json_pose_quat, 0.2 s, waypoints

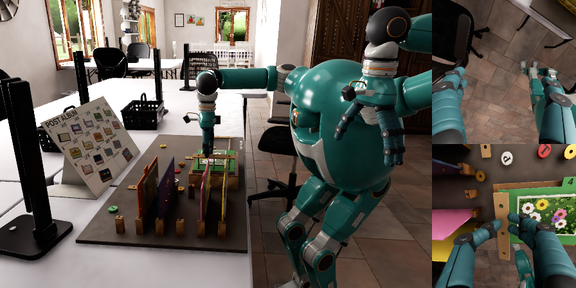R 513 -44 881, 3 10 -99, -41 -90 -10, 10, tips 0 -13 145, 12 14 146, -12 14 146. L 319 423 1053, 0 0 -100, 0 -100 0, 126, tips 0 75 145, 12 -74 147, -12 -74 147. Base. Camera 826 863 1275, -33 -87 -35, -94 35 1
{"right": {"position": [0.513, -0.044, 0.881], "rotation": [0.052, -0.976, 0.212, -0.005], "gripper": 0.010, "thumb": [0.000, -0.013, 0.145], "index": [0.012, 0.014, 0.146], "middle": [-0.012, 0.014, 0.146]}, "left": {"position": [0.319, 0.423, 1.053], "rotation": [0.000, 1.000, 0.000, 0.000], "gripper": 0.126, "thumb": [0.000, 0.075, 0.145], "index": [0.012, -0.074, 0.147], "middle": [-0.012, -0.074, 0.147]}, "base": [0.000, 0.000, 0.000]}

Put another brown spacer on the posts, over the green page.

{"right": {"position": [0.513, -0.044, 0.875], "rotation": [0.057, -0.976, 0.212, -0.005], "gripper": 0.000, "thumb": [0.000, 0.003, 0.137], "index": [0.012, 0.006, 0.144], "middle": [-0.012, 0.006, 0.144]}, "left": {"position": [0.319, 0.424, 1.053]}}
